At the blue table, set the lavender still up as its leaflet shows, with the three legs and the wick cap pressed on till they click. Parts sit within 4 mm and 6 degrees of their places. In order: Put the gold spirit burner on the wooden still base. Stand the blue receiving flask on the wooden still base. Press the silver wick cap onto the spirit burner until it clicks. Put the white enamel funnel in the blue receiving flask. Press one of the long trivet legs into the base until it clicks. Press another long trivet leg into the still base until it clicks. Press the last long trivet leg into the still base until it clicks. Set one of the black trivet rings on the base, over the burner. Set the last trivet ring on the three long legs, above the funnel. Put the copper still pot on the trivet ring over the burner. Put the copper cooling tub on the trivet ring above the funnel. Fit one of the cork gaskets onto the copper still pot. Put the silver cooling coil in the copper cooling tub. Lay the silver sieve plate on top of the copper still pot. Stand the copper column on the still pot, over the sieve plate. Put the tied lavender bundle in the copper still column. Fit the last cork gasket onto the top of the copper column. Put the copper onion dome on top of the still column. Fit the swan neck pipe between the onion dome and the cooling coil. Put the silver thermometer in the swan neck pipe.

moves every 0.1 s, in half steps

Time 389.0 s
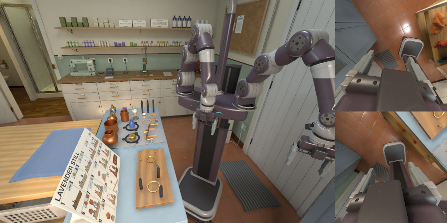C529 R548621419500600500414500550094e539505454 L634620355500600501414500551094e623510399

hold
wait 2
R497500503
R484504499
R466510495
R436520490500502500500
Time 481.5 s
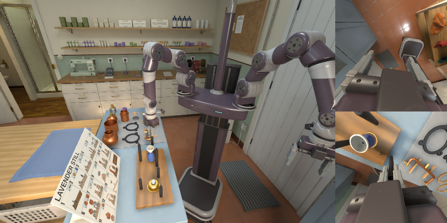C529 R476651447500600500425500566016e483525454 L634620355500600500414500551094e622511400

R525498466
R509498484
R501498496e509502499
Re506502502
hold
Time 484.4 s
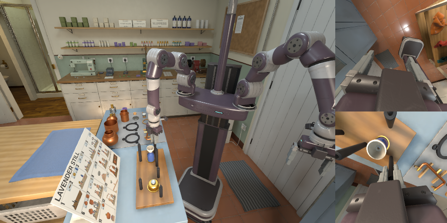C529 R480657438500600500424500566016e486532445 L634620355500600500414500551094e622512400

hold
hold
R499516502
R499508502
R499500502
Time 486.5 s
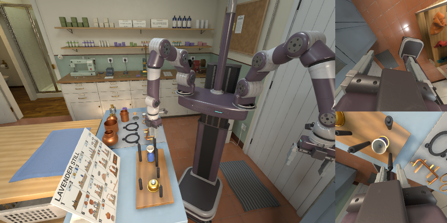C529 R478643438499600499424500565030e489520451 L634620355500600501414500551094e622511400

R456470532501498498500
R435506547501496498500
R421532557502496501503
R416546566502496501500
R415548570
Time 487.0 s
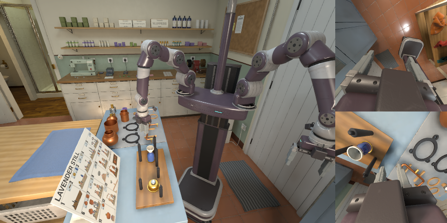C529 R460648451501600500422501563033e478523460 L633620355500600501414500551094e622511400

R417546570499496502500
R419544571501496503500
R418544573501496503500
R420546573501496503500
R420546573501496503500
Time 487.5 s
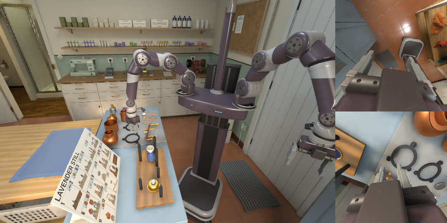C529 R439660469501600500420501560033e462536474 L633620355500600501414500551094e622511400

R424544575501496503500
R432540571
R442536564501498503500
R458526547501498503500
R474516530
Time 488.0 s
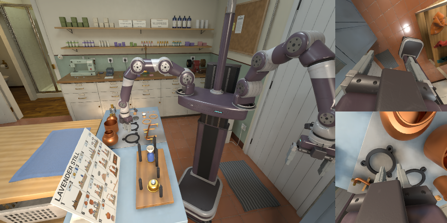C529 R424669484501600500419501558033e454549487 L633620355500600500414500551094e622511400

R489506515
hold
R502498501500500500500
R502498501
hold
hold
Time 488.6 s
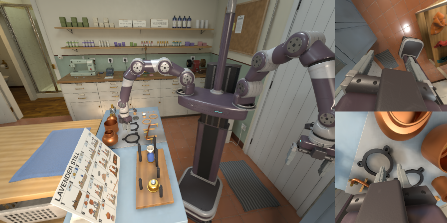C529 R423670485500600500419500558033e453550488 L633620355500600500414500551094e622511400

hold
hold
R503498499
hold
R504498501
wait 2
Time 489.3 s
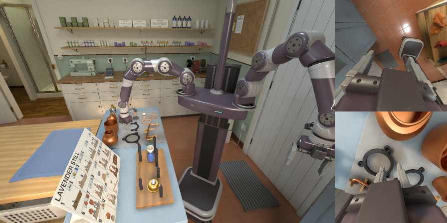C529 R423670484500600500419500558033e453550488 L633620355500600500414500551094e622511400

R501514503
R501532503
R501550504
R501556504
R501546504
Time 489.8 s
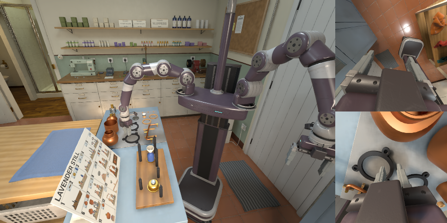C529 R423679485501600500419501558033e452559488 L633620355500600500414500551094e622511400

R501528503
hold
R502502501
hold
R502498501499500502467
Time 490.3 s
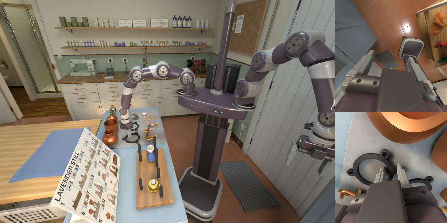C529 R423683485500600500419500558033e451563488 L633620355500600500414500551094e622511400

hold
hold
hold
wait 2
R502480501
R502458501
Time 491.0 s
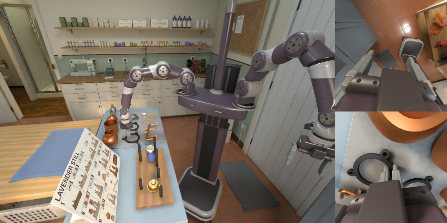C529 R423682485500600500419500558011e452562488 L633620355500600500414500551094e622511400

R500426500
R502400501501500498500
R502384501
R504382495
R509388478
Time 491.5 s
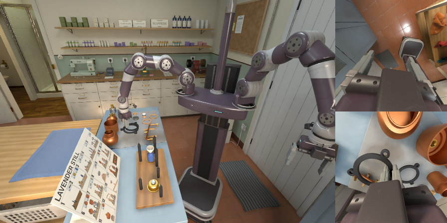C529 R423658485499600500419499558011e457540488 L633620355500600500414500551094e622511400

R516400455
R525428428
R532454405
R538478392499502497500
R539490389
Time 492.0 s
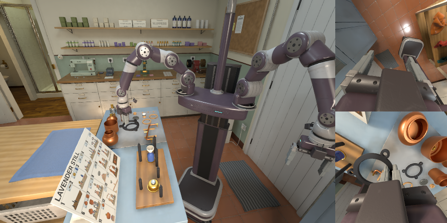C529 R429642465499600501419499559011e466527476 L633620355500600500414500551094e622511400

R541494391
R543494392498502499500
R546494393
R549494392
R549494392
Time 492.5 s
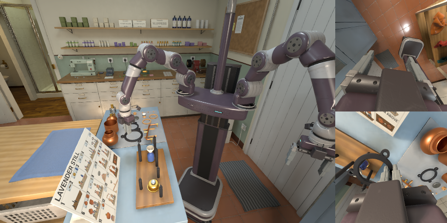C529 R440641437499600501420499560011e474527459 L633620355500600500414500551094e622511400

R549496392496502499500
R552496395
R552496395
R554496395
R555496398499502497500
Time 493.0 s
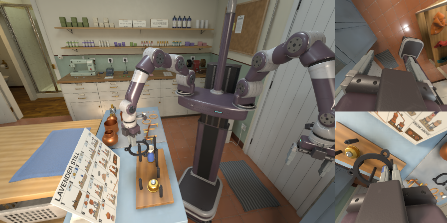C529 R453641410499600500421499561011e483531443 L633620355500600500414500551094e622511400

R556504402
R552516409
R541540431
R526558456
R514554481
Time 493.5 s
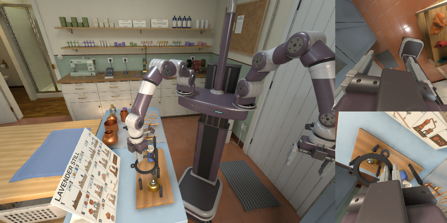C529 R464649389500600501421499561011e490543431 L634621355500600501414500551094e622511400

R506536495
R502516501
hold
R499496502
hold
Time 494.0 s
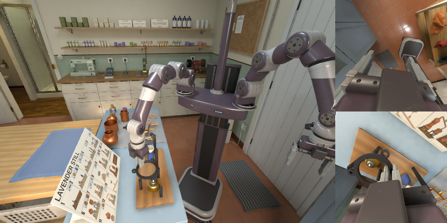C529 R465654388500600500421500561011e490547430 L634620355500600501414500551094e623511400

hold
hold
hold
R499498504
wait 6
R512500495498502499500
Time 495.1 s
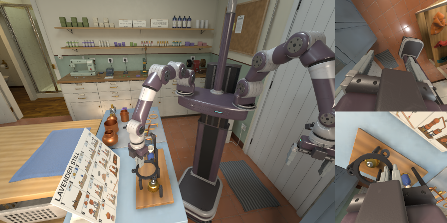C529 R465654388500600500421500562011e489547430 L634620355500600501414500551094e623511400

R523506488
R535510482498500499500
R539514477
R528518484
R514522494
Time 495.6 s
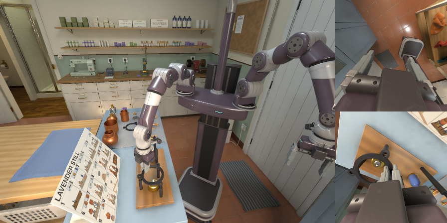C529 R472659384500600500422500562011e494550427 L634621355500600501414500551094e622511400

R504520501
R501518503
R499512502
R499508502
R499504502
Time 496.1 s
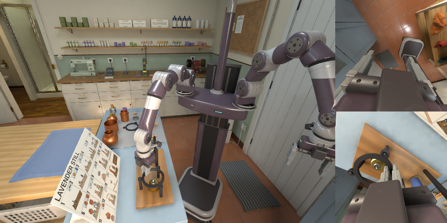C529 R472663383500600499421501562011e493554426 L634620355500600501414500551094e623511400

hold
hold
hold
R499502504500500500513
hold
hold
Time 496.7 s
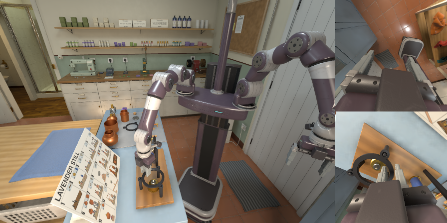C529 R472663383500600499421501562024e493555426 L634621355500600501414500551094e622511400

hold
hold
hold
R501480503
R499460502
R499428502
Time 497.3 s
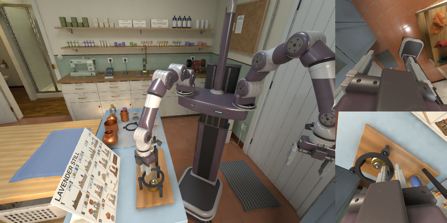C529 R472660383500600499421501562024e494552427 L634620355500600501414500551094e623511400

R499404504
R494390511
R486396523
R473422546501502498500
R459454569503504499500
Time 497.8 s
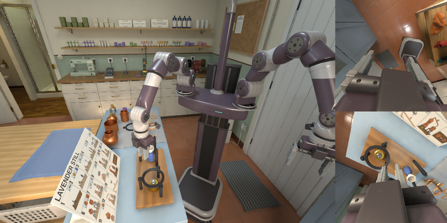C529 R470636388500600498422501562024e494532434 L634621355500600501414500551094e623511400

R449488589502504501500
R444512598502504501503
R445526602
R447528603500504500500
R449528603
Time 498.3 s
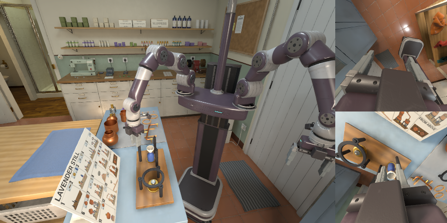C529 R457637409500600499423501564027e485527446 L634620355500600501414500551094e622511400

R450528606502504501500
R450528606
R452530604502504501504
R454530605
R456528608501504503500
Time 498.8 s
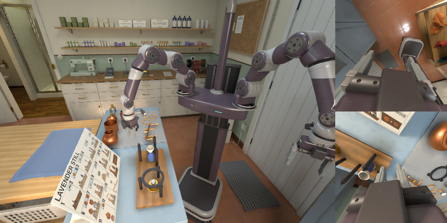C529 R444646438500600499426501567031e473529459 L634620355500600501414500551094e622511400

R457528608502504501500
R457528608502504501500
R457530608501504503500
R461530609501504503503
R466530609502504501500
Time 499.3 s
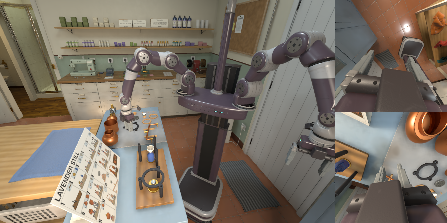C529 R433653465500600499428501569034e463534475 L633620355500600501414500551094e623511400

R466528609502504501500
R465528611
R467528611501504503500
R469530612
R471530611502504501500
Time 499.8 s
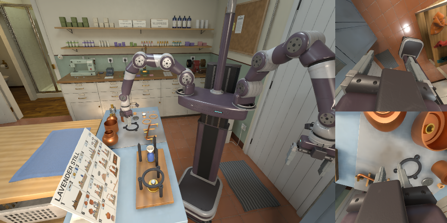C529 R424661493500600499430501571034e456543494 L633620355500600501414500551094e622511400

R473528611502504501500
R473528611502504501500
R478528602502504501500
R482524589
R488516565
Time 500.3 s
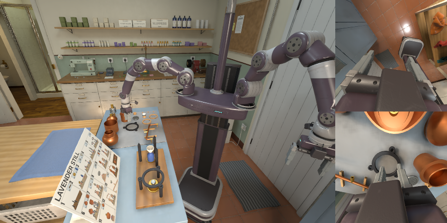C529 R417668519501600499432501573034e454553512 L633620355500600500414500551094e622511400

R491508541501502503500
R498504520
hold
R501498503502500501500
R502498501
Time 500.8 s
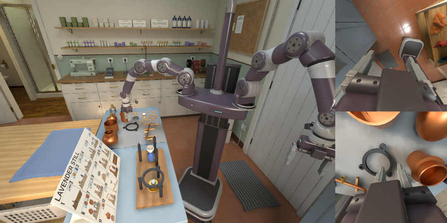C529 R416670525500600500433500574034e455556515 L633620355500600500414500551094e622511400

hold
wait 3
R503498499
hold
R503498499
hold
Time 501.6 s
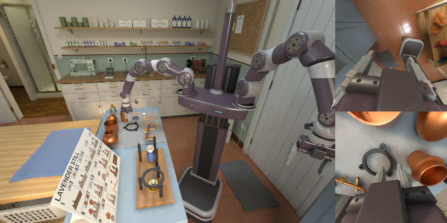C529 R416670524500600500433500574034e455556515 L633620355500600500414500551094e622511400

hold
R502514501
R502532501
R501550503
R499556502
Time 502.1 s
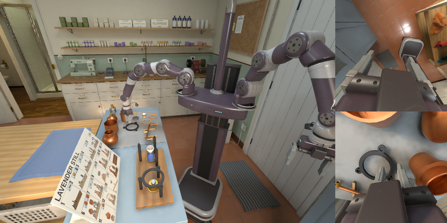C529 R416678525500600500433500574034e454562515 L633620355500600500414500551094e622511400

R501546503
R502526501
R502510501
hold
hold
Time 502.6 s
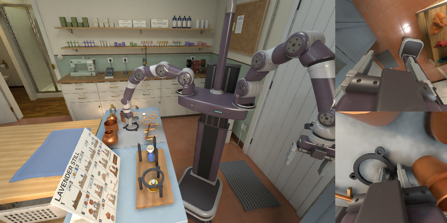C529 R416683525500600500433500574034e453568515 L633620355500600500414500551094e622511400

R502498501500500500465
hold
hold
hold
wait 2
R500480500
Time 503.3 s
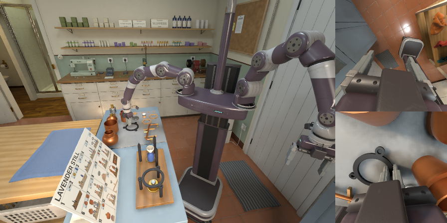C529 R416683525500600500433500574014e453568515 L633620355500600500414500551094e622511400

R501462496
R506446481
R516442463
R525444434
R533448410
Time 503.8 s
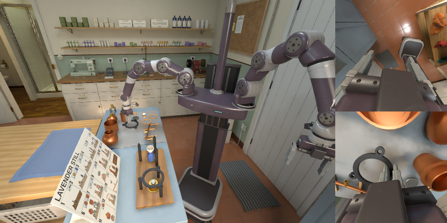C529 R418672517499600500433499574013e454555510 L633620355500600500414500551094e622511400

R538454399498502499500
R541456398
R543456398
R545456399499500497500
R546456399499502497500
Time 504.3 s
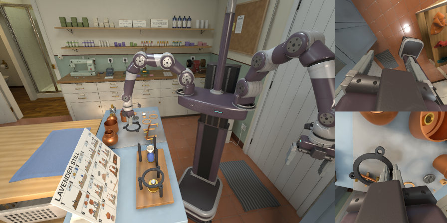C529 R428661491499600501434499575013e458540492 L633620355500600500414500551094e622511400

R548456400
R550456401
R550456402
R552454403
R553454404499502497500
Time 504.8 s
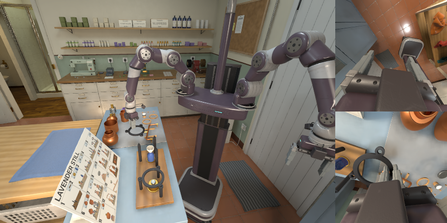C529 R441650465499600501434499575013e468529474 L633620355500600500414500551094e622511400

R553456404
R553456404
R555456406496502499500
R553458412
R546470428
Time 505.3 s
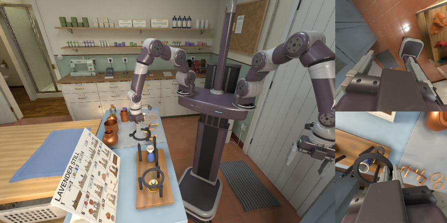C529 R453640443499600501436499577013e481520460 L633620355500600500414500551094e622511400

R535486448499500497500
R520504469
R509516486
R503514497
hold
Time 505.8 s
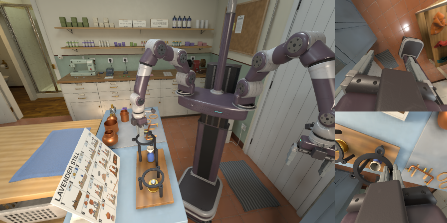C529 R459640433500600500436500577014e484522455 L633620355500600501414500551094e622511400

hold
hold
hold
R499498502
R499498504
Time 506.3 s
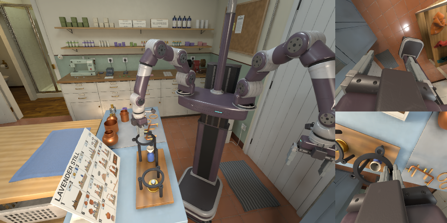C529 R460640433500600500436500577014e484522455 L634620355500600501414500551094e622511400

hold
hold
hold
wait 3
R511500499
R524504497
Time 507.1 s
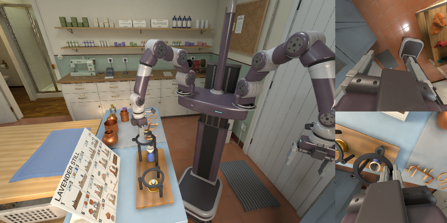C529 R460640433500600500436500577013e484522455 L633620355500600501414500551094e622511400

R533508496498498499500
R533510496
R523514499
R510518501
R502518501
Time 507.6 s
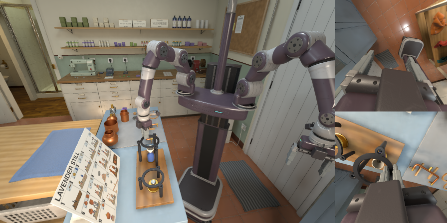C529 R466644432500600500435500576013e486524452 L634620355500600501414500551094e622511400

R499516502
R501512503
R501508503
hold
hold
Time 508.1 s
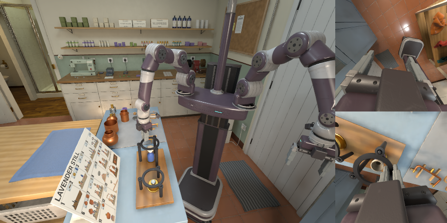C529 R466648432500600500435500576014e485526451 L634620355500600500414500551094e622511400

hold
R501500503500500500511
hold
hold
hold
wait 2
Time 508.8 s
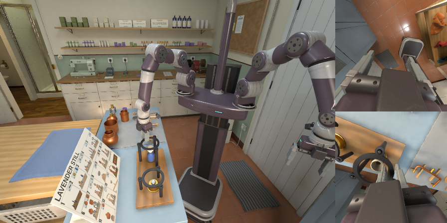C529 R466648432500600500435500576025e485526451 L634620355500600501414500551094e622511400

R499482502
R494466505
R478460510499500502500
R459466518499500502511
R430482530499498502500
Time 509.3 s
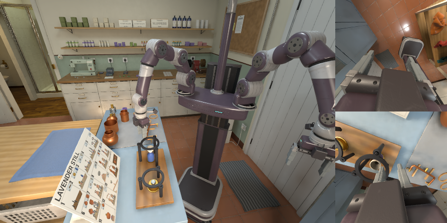C529 R460640434499600499435500576035e485522455 L634620355500600501414500551094e622511400

R407500542499498502520
R395512549499500504500
R394514550499500504520
R396512551499498504500
R397512554500498506508
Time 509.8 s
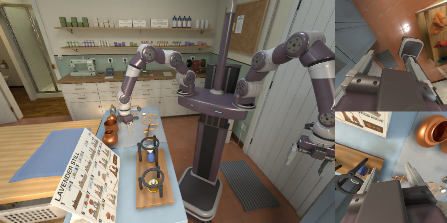C529 R433643446498600498434500575084e471528465 L633620355500600501414500551094e622511400

R398512556
R398512558500500506500
R398510558498498506500
R400510557496498505500
R410510553494500505500
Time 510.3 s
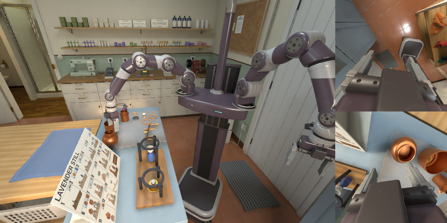C529 R407646460495600496433500574084e459540475 L633620355500600500414500551094e623511400

R422510547494500505500
R445506535
R466504523
R484500512
R497500503499500502500
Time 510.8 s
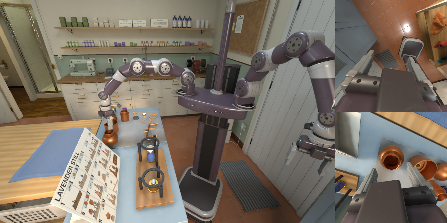C529 R396648467493600494433500574084e454549481 L633620355500600500414500551094e622511400

hold
R504498501
hold
hold
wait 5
R502508501
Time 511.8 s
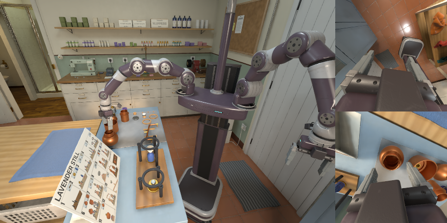C529 R396648467493599493433500574084e454548481 L633620355500600500414500551094e622511400

R501524498
R497544497
R495556496
R497558497
R498548499
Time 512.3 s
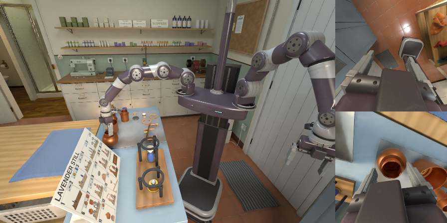C529 R395661466493600493433500574084e452559480 L633620355500600500414500551094e622511400

R502532501
R502518501
R502508501
hold
hold
hold
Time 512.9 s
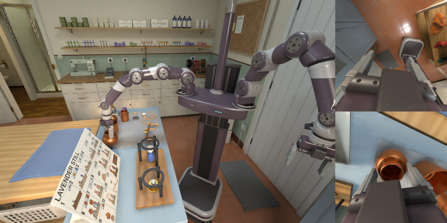C529 R395665466493600493433500574084e452564480 L633620355500600500414500551094e622511400

R502498501500500500460
R502498501500500500460
R502496501500500500460
R502496501500500500490
R502496501499500502490
